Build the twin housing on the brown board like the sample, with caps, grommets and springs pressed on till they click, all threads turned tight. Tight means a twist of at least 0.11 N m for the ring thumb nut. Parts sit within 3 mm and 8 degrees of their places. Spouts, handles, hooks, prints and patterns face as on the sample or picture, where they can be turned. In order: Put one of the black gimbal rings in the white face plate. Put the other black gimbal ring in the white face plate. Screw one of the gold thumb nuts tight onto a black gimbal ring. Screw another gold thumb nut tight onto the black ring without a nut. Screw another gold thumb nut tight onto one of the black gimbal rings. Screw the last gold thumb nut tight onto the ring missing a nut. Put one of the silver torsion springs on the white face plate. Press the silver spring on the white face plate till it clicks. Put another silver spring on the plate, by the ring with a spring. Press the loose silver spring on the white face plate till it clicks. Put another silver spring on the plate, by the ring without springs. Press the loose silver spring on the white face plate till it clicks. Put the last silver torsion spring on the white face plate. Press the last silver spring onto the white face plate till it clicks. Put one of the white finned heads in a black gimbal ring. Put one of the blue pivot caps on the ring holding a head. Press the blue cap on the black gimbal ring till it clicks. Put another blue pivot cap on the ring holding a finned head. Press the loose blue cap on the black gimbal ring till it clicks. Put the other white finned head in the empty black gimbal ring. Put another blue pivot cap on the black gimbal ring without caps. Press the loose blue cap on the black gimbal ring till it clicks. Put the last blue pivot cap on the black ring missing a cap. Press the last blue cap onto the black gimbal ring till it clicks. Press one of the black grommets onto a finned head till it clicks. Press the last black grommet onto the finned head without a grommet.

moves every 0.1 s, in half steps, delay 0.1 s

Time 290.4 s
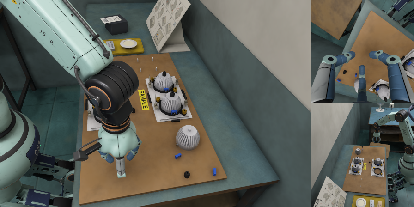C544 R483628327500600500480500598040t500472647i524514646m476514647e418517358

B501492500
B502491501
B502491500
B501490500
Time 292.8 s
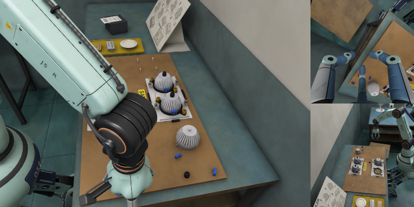C544 R491628305500600500480500598040t500472647i524514646m476514647e427517337

hold
B500499500
hold
hold
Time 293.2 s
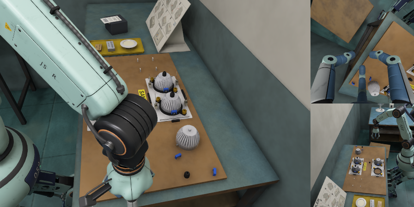C544 R491628305500600500480500598040t500472647i524514646m476514647e427517336

hold
hold
hold
hold
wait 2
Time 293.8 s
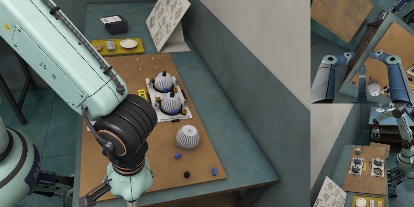C544 R491628304500600500480500598040t500472647i524514646m476514647e427517336

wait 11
R500484500t500488500i510506500m489506500
R505470508t500476500i521512500m479512500
R524474534500496500500
R544488565500492500500
